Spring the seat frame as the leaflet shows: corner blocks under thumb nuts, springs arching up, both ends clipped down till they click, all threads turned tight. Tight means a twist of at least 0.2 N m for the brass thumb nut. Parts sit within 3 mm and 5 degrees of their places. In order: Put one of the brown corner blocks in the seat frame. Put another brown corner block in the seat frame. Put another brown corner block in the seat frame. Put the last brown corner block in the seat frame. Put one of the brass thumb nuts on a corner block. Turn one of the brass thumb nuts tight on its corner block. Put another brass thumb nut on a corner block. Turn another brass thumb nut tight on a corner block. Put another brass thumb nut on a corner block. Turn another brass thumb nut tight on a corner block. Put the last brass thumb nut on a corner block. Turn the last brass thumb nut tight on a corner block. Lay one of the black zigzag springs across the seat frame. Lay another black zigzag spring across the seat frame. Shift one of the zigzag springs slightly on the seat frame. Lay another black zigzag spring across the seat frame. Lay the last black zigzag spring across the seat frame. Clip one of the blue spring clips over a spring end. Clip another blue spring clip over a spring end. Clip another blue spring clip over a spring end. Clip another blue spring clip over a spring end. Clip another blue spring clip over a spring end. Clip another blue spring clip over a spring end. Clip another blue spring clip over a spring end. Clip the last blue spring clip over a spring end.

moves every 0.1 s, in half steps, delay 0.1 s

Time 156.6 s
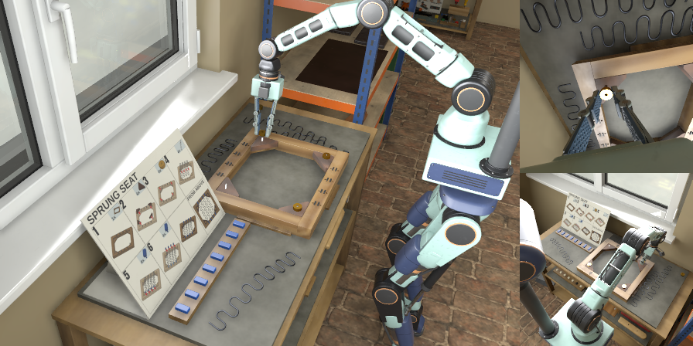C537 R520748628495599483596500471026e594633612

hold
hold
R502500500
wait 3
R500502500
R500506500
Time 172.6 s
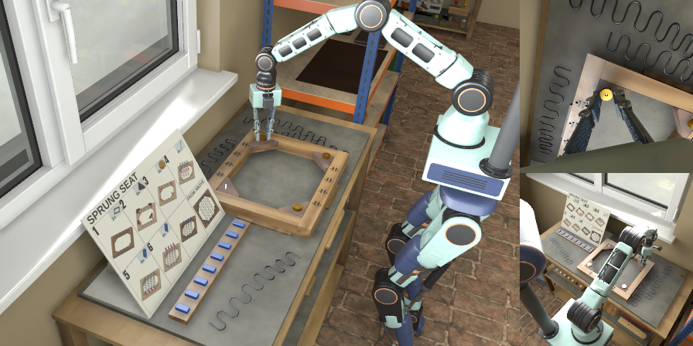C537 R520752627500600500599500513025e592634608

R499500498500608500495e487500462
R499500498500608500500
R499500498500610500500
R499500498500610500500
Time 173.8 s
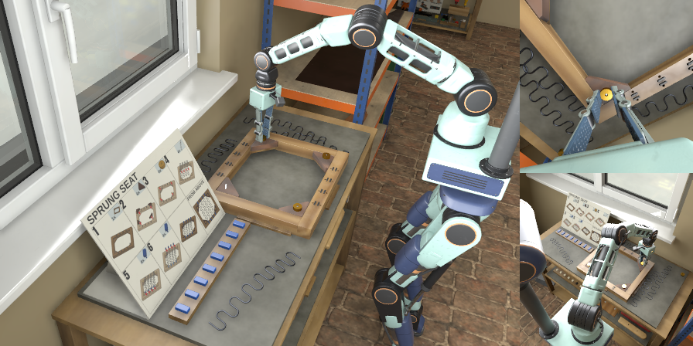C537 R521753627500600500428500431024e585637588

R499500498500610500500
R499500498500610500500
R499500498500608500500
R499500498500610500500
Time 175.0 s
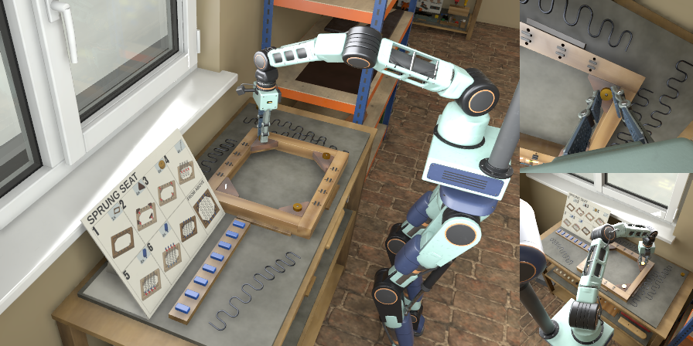C537 R521753627500600500473500596024e580646574

R500500500500500500500
hold
hold
hold
R500500500500500500500
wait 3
R500500498500452500511
R499500498500406500500
R499500498500392500500
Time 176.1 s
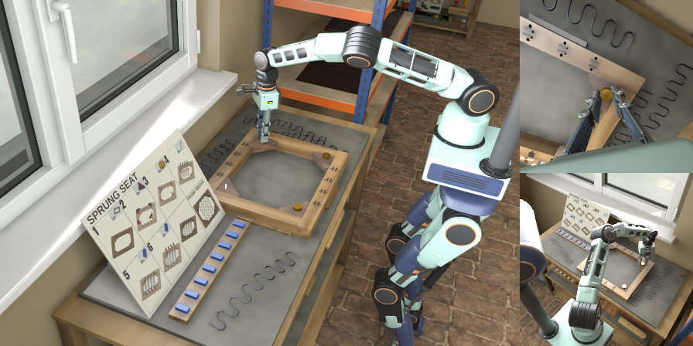C537 R521753627500600500460500592025e581645575

R500500500500390500500
R502498500500390500500e508484518
R502500500500392500500
R500500502500392500500
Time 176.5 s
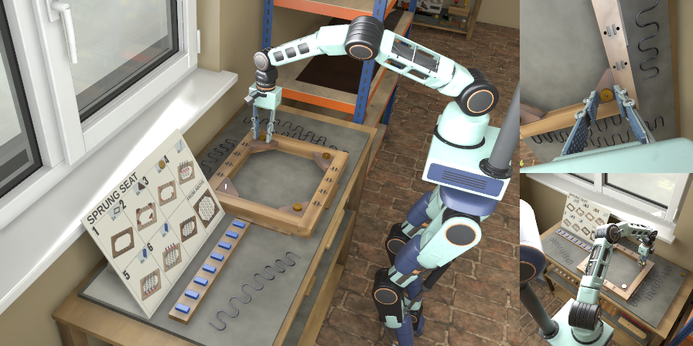C537 R520753627500600500405500531036e582641580

R500500502500390500500
R500500500500390500500
R500498498500390498500
R500500500500390498500
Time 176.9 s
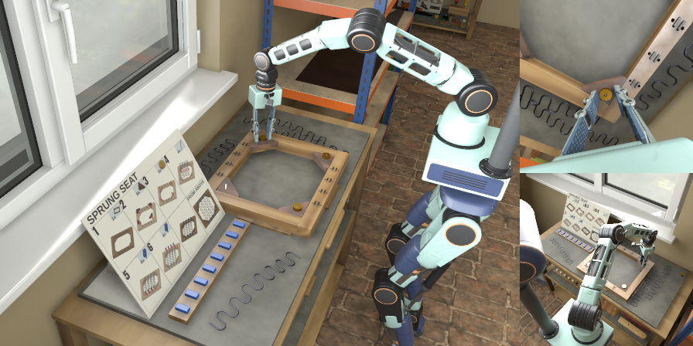C537 R520753627500600500413500451036e584638586

R500500502500390500500e509490523
R501500502500390500500
R502500500500392500500
R500500500500392500500
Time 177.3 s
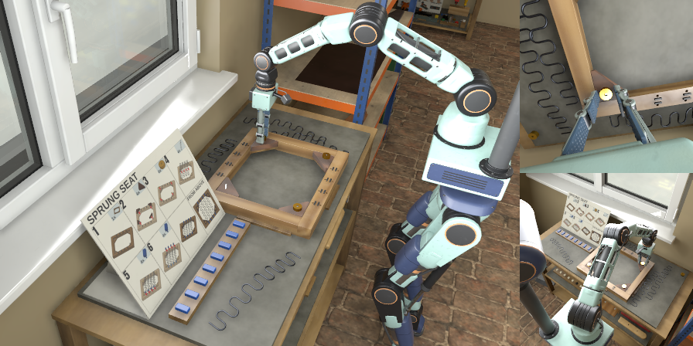C537 R520752627500600501479501402036e586635591

R500500500500392500500
R500500500500390498500
R500500500500390498500
R500500500498392500500
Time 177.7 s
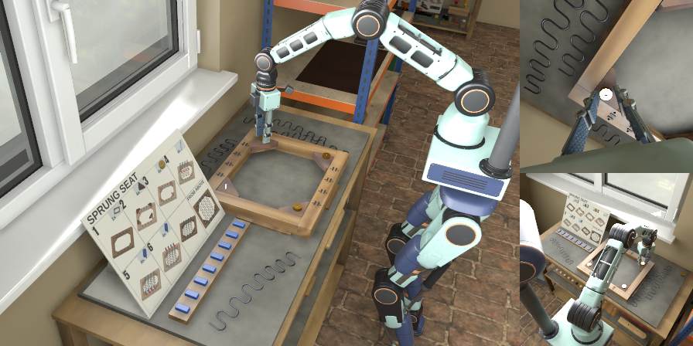C537 R520752627500600501566500425036e589634600

R500500500498392500500e508500527
R500500500500392500500
R500502498500390500500
R501500502500392500500
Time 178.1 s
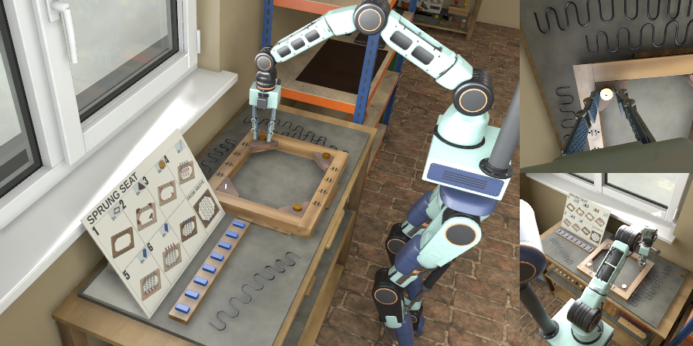C537 R520752627500600500599500489036e590634604

R501500502500406500485
R500500500500484500500
R500500498500566500500
R499500498500604500500
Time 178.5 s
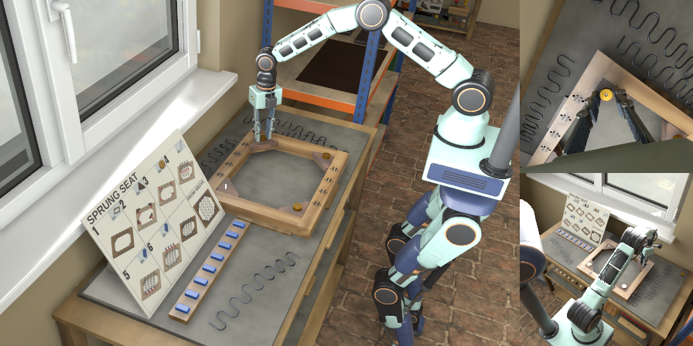C537 R520753627500600500594500533025e592634607

R500500498500612500500
R500500498500612500500
R499500498500610500495e489500462
R499500498500610500500
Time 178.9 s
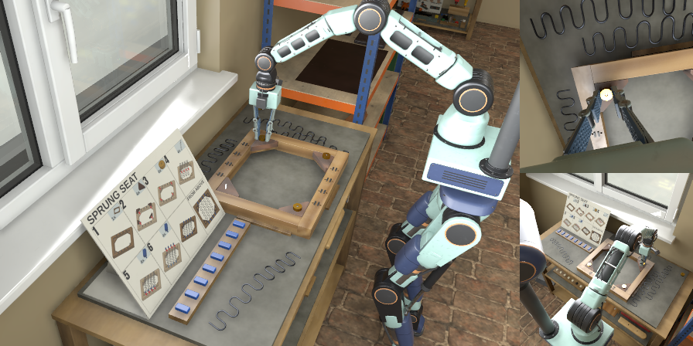C537 R521753627500600500588500452024e589634601

R499500498502610500500
R499500498502608500500
R499500498500608500500
R499500498500610502500
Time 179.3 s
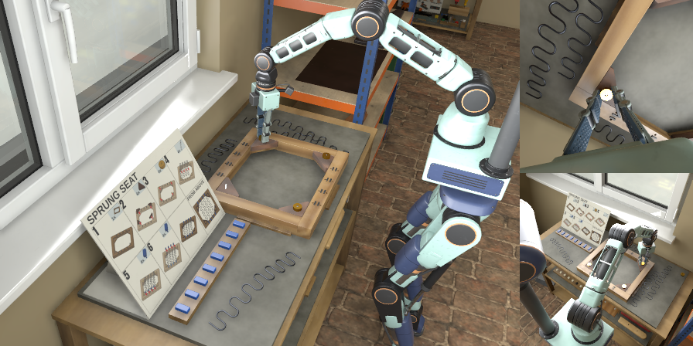C537 R521753627500600500534500406024e587634596

R499500498500608502500
R499500498500608500500
R499500498500610500500e489514464
R499500498500608500500
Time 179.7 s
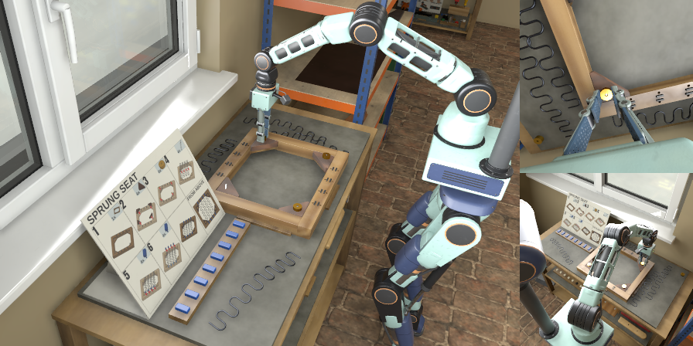C537 R521753627500600500452500412024e585636590

R499500498500608500500
R499500498500610500500
R499500498500608500500
R499500498500608500500
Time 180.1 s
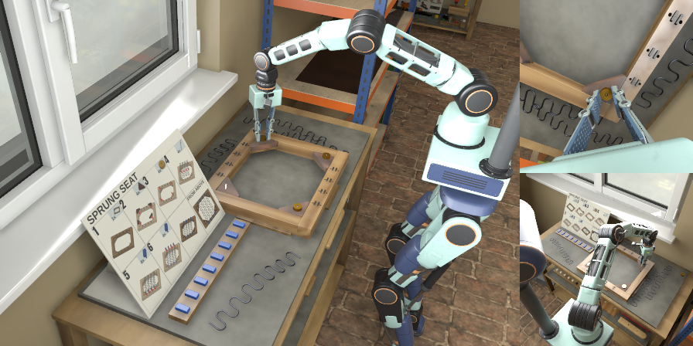C537 R521753627500600500403500476024e583639584

R499500498500610500500
R499500498500610500500e491518471
R499500498500610500500
R499500498500610500500
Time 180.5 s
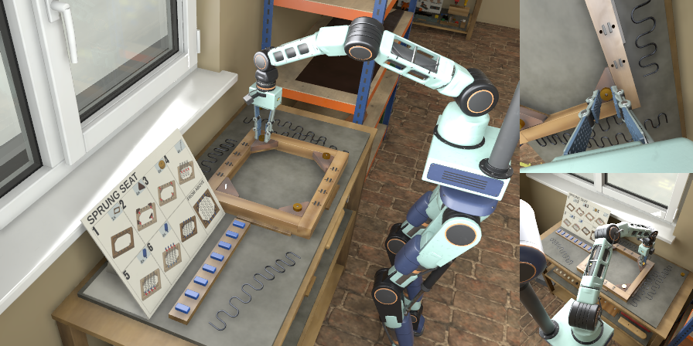C537 R521753627500600500417500556024e582642578

R499500498500602500500
R499500498500562500500
R499500498500522500500
hold
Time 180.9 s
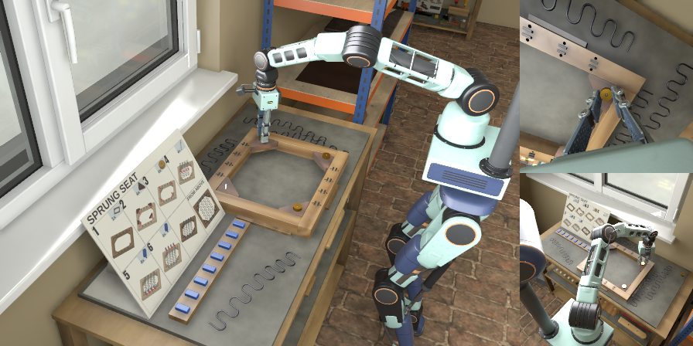C537 R521753628500600500473500596024e580645575

hold
R500500500500500500500
hold
hold
hold
R500500500500500500500
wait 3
R500500500500492500511
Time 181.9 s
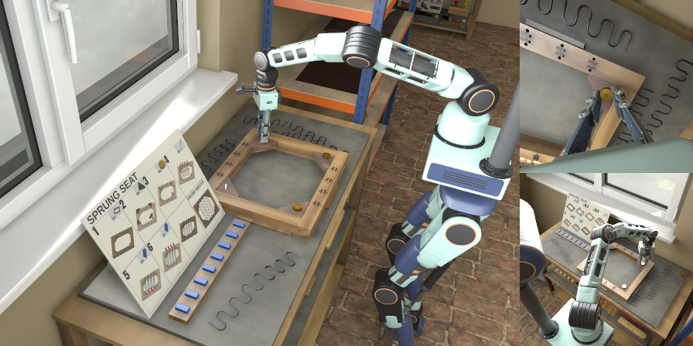C537 R521753628500600500474500597024e580645575

R499500498500452500500
R499500498500410500500
R500498500500394500500
R500500500500390500500
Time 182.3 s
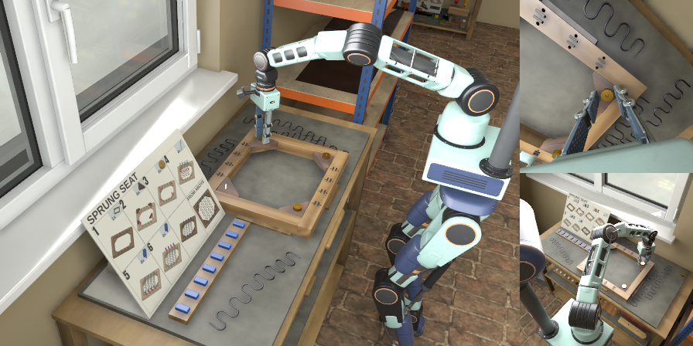C537 R520753627500600500442500581036e581644577

R500500500500390500500e506486518
R500500500500390500500
R502500500500392500500
R502500500500390500500
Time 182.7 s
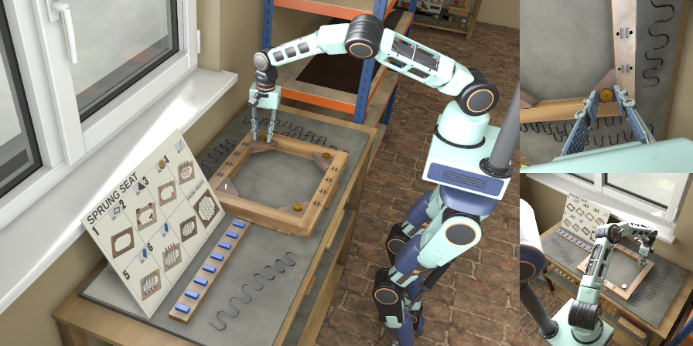C537 R520753627500600500401500512035e582640581

R500500500500390500500
R500498500500392500500
R500500500500390500500
R502500500500392498500
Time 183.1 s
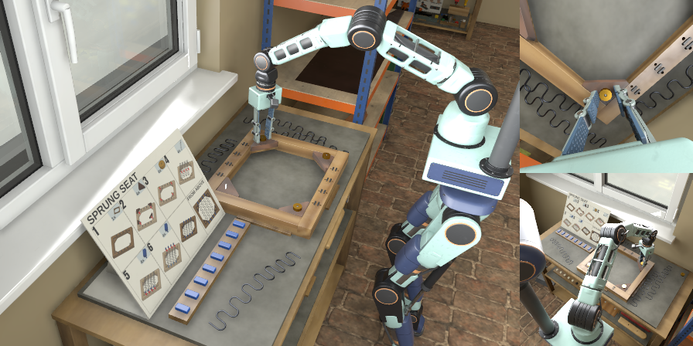C537 R520753627500600500425500433036e585637587

R500500502500390498500e509494523
R500500502500390500500
R500500500500390500500
R500500500500392500500
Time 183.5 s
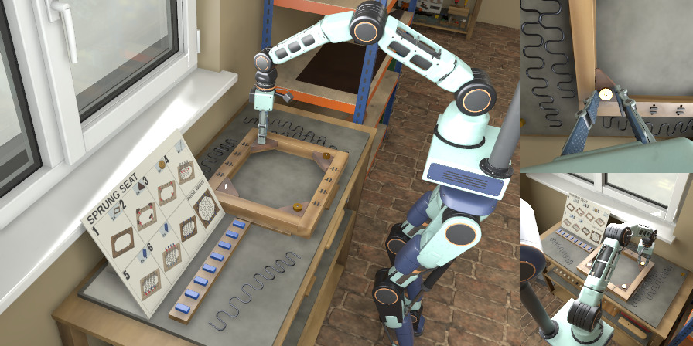C537 R520753627500600501510501401036e587634595

R500500500498392500500
R500500500500390498500
R500500500500392500500
R500500500500392500500e508500525
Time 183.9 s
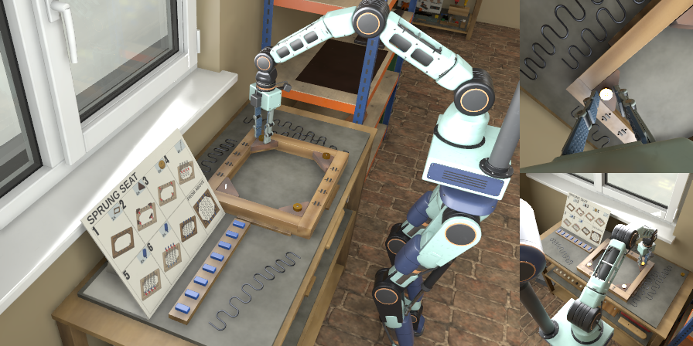C537 R520753627500600500574500433036e589634600

R501500502500390500500
R500500500500390500500
R500500500500390498500
R500502500500408498485
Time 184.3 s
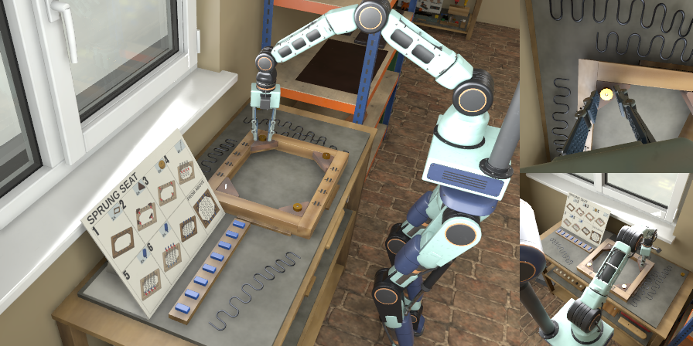C537 R520753627500600500600500510036e591634606

R500502500500484500500
R500500500500566502500
R500498498500604502500
R500498498500610500500
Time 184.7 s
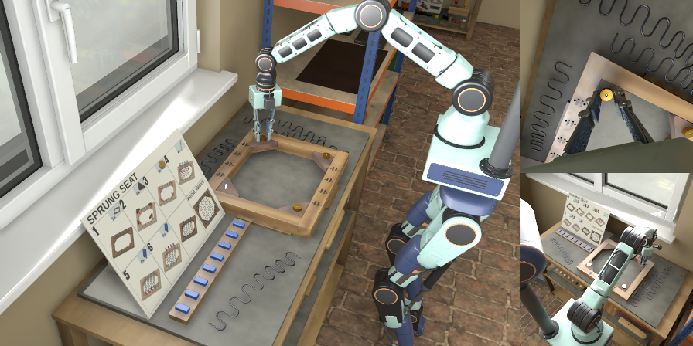C537 R520753627500600501599500514025e591634606

R500498498500610500500e487500464
R499498498500610502495
R499498498500610500500
R499498498500608500500
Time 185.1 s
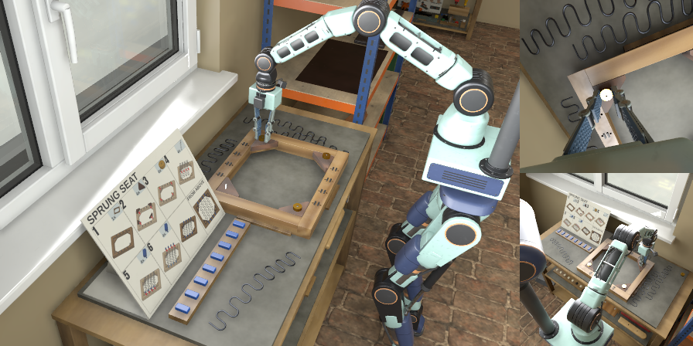C537 R521753627500600500576500435024e589634599

R499498498500608500500
R499498498500608500500
R499498498500608500500
R499498498502610500500e489506464
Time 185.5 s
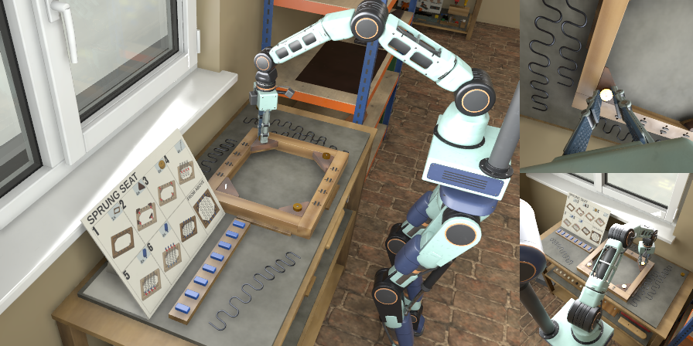C537 R521753627501600500503500400024e587635594

R499498498502610500500
R499498498500610500500
R499498498500608500500
R499498498502608500500e490512466
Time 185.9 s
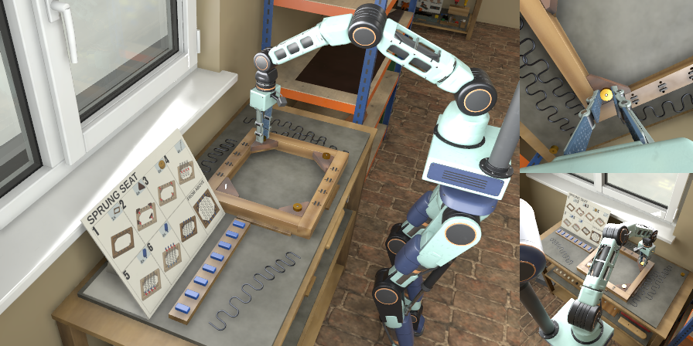C537 R521753627501600500435500424024e585637589

R499498498502610500500
R499498498500610500500
R499498498500610502500
R499498498500608500500
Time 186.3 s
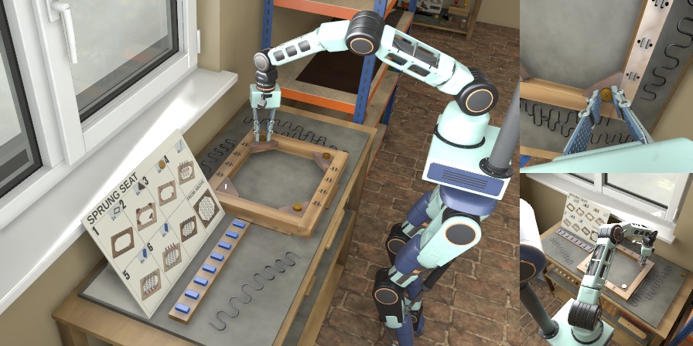C537 R521753627501600500400501508024e582640581

R499498498500608500500e491520471
R499498498500610500500
R499498498500610500500
R499498498500602500500
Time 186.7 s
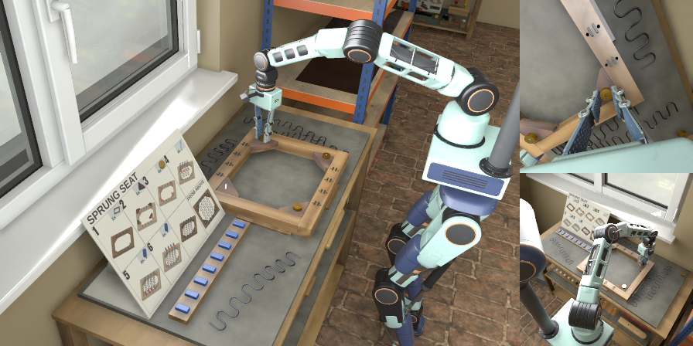C537 R521753627500600500431500572024e581643577

R499498498502562500500
R499498496500522500500
R499498498500504500500
hold
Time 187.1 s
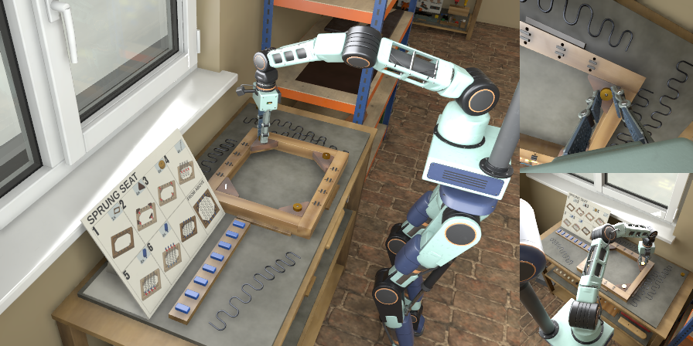C537 R521753627500600500473500596024e580645575

hold
R500500500500500500500
hold
hold
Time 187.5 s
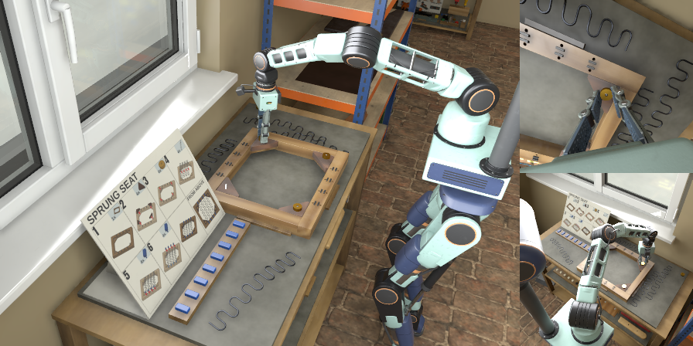C537 R521753627500600500474500597024e580646575

hold
R500500500500500500500
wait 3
R500500500500490500511
R500500498500452500500
R500498498500416500500
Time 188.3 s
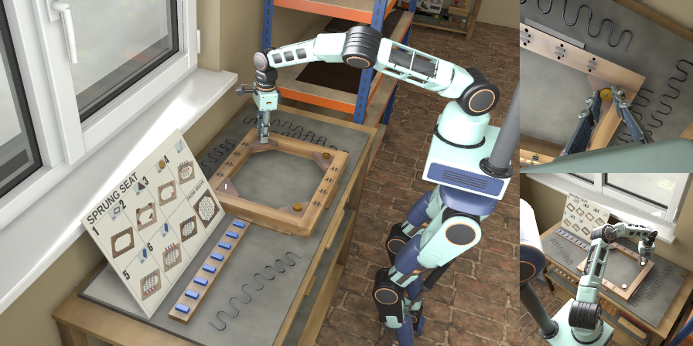C537 R520753627500600500467500594032e580645575

R500498500500402500500
R500500500500400500500
R500500500500398500500
R502500500500398500500e506488518
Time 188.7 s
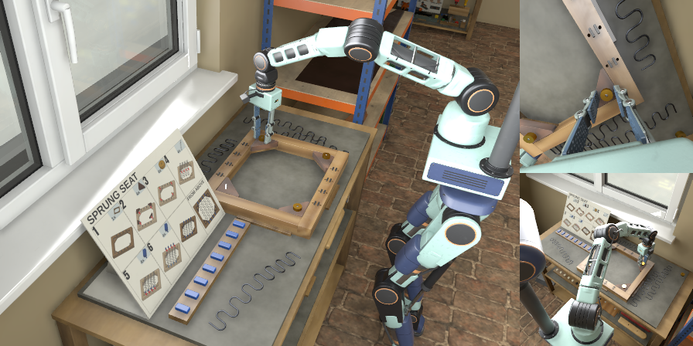C537 R520753627500600500417500555035e582642579

R502500500500398500500
R500500500500398500500
R500500502500398498500
R500500500500398498500
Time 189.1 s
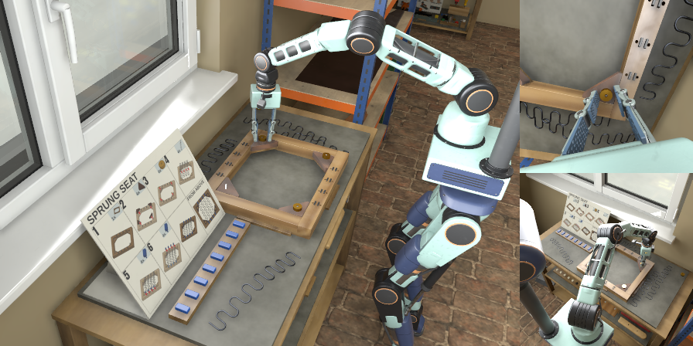C537 R520753627500600500402500480036e583638584

R500500500500396500500
R500500500500398500500
R500498500500398500500
R500500500498398500500e507494522
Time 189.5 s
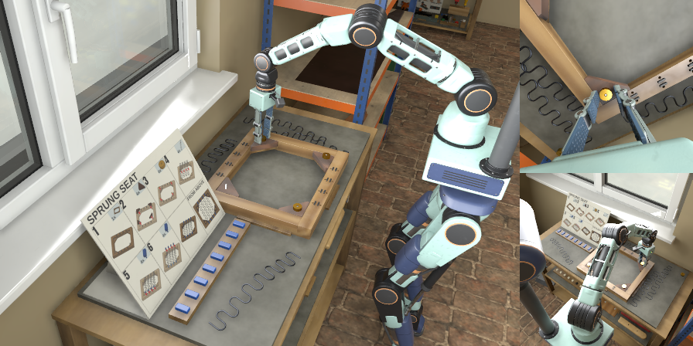C537 R520753627500600501444501417036e585636589

R501500502500398498500
R500500500500406498500
R500500500500442500500
R500500500500482500500
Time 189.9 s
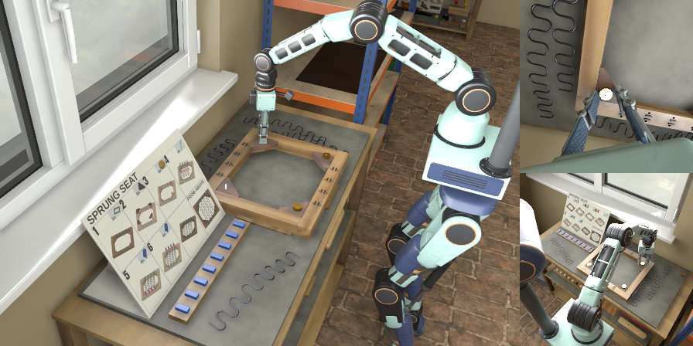C537 R520753627500600500517500401036e587635594

hold
R500500500500500500500
hold
hold
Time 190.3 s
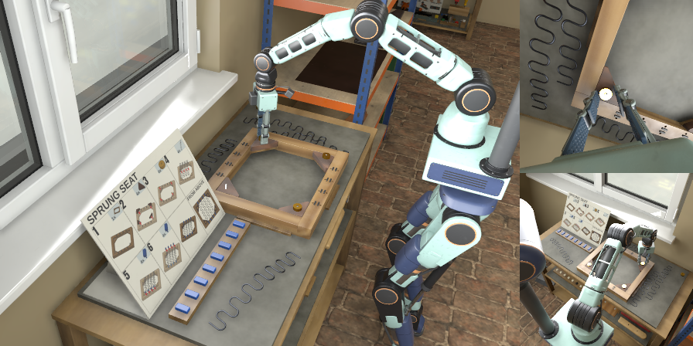C537 R520753627500600500525500403036e587635595

R500500500500546500480
R500500500500590500500
R499500498500606500500
R500500498500606500500
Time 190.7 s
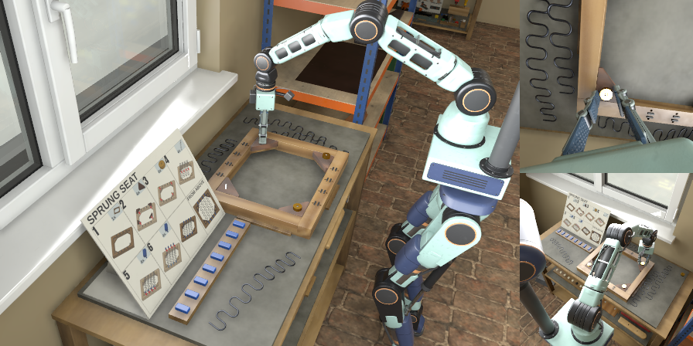C537 R520753627500600501481501402027e586636591

R500500498500604502500
R500500498500602502500
R499500498500588500500
R499500498500570500500
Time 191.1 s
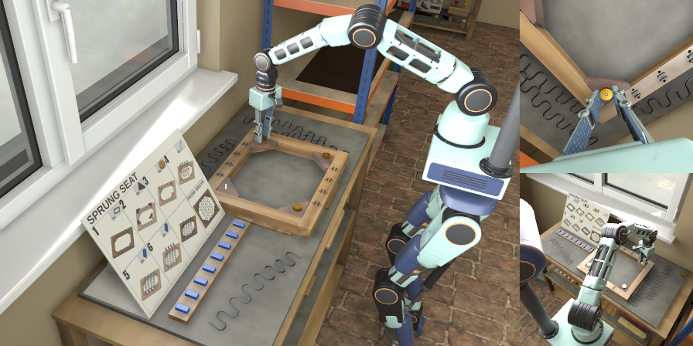C537 R521753627500600500422500437026e584637587

R499500498500564500500
R499500498500560500500e493512480
R499500498500560500500
R499500496500562500500
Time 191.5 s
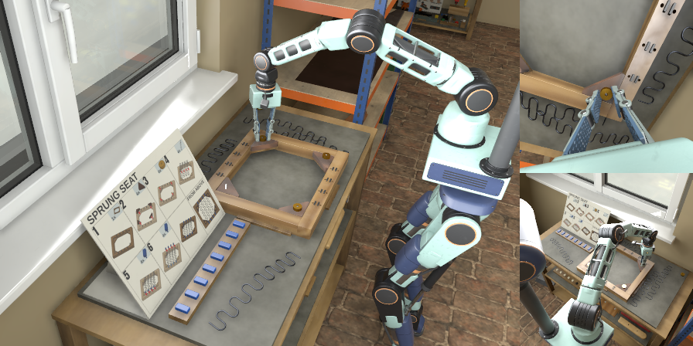C537 R521753627500600500402500482026e583639584

R499500496500560500500
R499500496500562502500
R499500498500562502500
R499500498500562500500
